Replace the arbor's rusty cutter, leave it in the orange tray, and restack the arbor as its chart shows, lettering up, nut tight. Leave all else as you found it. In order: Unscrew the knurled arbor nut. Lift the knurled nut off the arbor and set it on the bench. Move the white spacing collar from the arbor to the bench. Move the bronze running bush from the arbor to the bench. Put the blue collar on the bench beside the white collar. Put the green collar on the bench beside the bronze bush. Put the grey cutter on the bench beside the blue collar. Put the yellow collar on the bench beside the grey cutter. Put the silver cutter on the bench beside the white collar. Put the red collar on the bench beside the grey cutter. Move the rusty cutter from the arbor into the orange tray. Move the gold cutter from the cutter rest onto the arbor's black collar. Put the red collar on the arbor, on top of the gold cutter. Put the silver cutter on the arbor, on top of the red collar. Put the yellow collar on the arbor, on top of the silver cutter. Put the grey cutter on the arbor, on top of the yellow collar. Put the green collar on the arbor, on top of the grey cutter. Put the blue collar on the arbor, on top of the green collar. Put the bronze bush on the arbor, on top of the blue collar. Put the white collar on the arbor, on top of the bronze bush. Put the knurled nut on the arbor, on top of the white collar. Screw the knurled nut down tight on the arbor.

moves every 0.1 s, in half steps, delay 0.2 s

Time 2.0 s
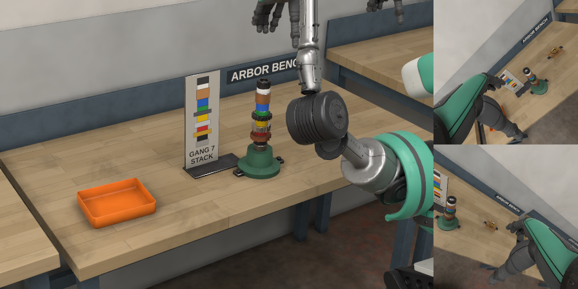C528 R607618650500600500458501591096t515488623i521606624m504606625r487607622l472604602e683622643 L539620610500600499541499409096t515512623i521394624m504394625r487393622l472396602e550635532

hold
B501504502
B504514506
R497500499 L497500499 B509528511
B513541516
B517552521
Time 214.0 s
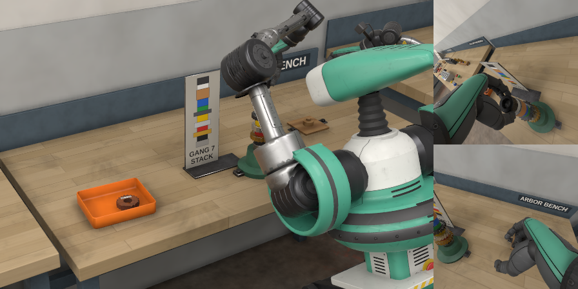C528 R585683692458587473445500584033t515514624i515579625m507543574r490540566l478539560e691674652 L535670663500600500594500465031t515478624i524432626m506432625r491459557l479460552e514629581

L504500499500622500500m499512496r500498499l500499499
L504500499500620500500
L504500499500620500500
L504500499500620500500
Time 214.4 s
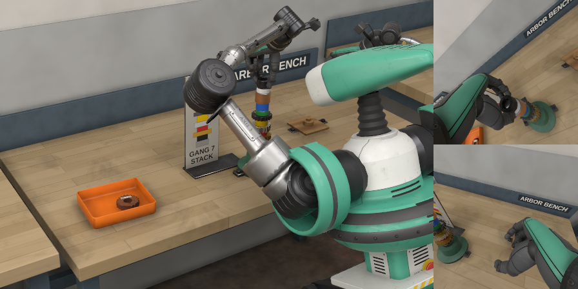C528 R585683692459587473445500584033t515514624i515579625m507543574r490540566l478539560e691674652 L535670663500600500537500407031t515478624i524432626m506432625r490457556l478459551e495640572

L504500499500620500500e464568508
L504500499500620500500
L503502497500620500500e503548546
L501502497500622500500
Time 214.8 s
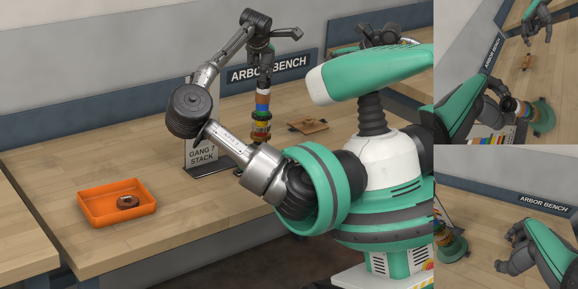C528 R585683692459587473445500584033t515514624i515579625m507543574r490540566l478539560e691674652 L535671663500600500457500410031t515478624i523433625m505433625r490457556l478459551e487654574

L501502497498622501500
L502502499499620503500e563506580
L502502499501618502500t501481496i499510498m500509497l500499500
L502500499501588502500t500491499i500504499m500504499
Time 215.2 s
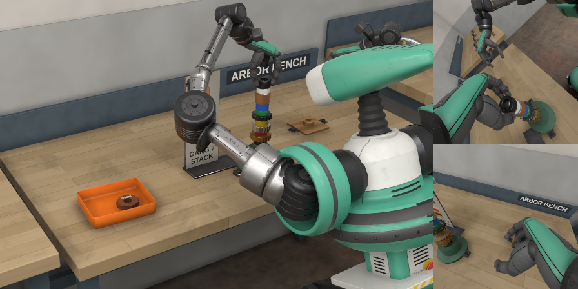C528 R585683692459587473445500584033t515514624i515579625m507543574r490540566l478539560e692674652 L536671663500600500404500471031t515479624i523433625m505434625r490457556l478459551e494660588

L502500499498544501500t499500500i500499500m500499500l500501500
L500500500499500503500t499500500i500498500m500498500l500501500
L499502498501472502500t499500499i500497500m500497500
L499502498501440502500t499501500i500497500m500497500e446500453
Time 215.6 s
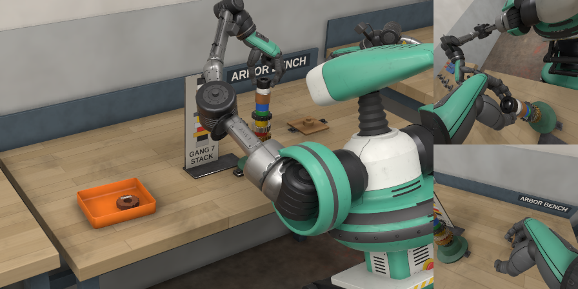C528 R585683692459587473445500584033t515514624i515579625m507543574r490540566l478539560e691674652 L536671663501600500400501509034t516481624i524432626m505433625r490457556l478459551e503659595

L500500500500408500500t500503500i500496500m500496500
L498498501500386500500t501506500i500491500m500491500r500502504l501500501e431484415
L497496499502380499500t501504500m501492500r500501504l501501505
L499496498502378499500t500501500r500502507
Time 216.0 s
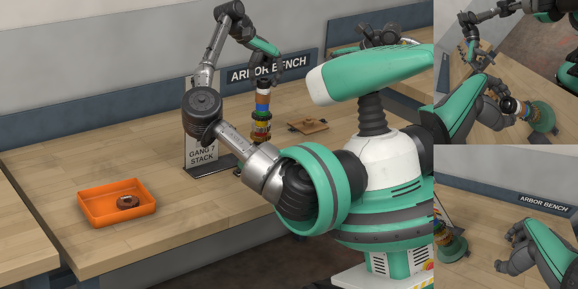C528 R585683692459587473445500584033t515514624i515579625m507543574r490540566l478539560e691674652 L536671663499600499411499455042t515484624i524427626m505428625r490457556l478459551e491658584

L501498497502380499500r500500504l500501503e486448434
L500498500502380499500t500498500r500500503l500501505
L500498500502380499500r500500502
L500498500502380499500e546430497
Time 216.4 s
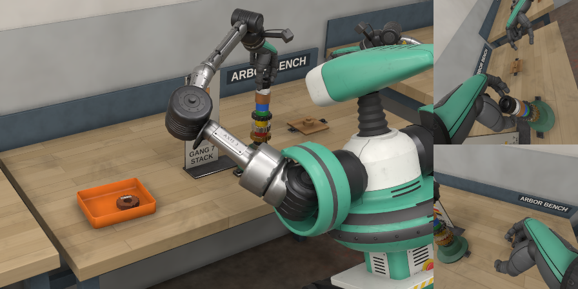C528 R585683692458587473445500584033t515514624i515579625m507543574r490540566l478539560e692674652 L535671663500600499473499404049t515485624i524422626m506422625r490459563l478461556e488649571

L500498500502380499500r500500502e558438520
L498498501500378500500r500500502
L500498500500378500500t500499500i500501500m500501500r500501502
L500498500501378502500t500495500i500505500m500505500
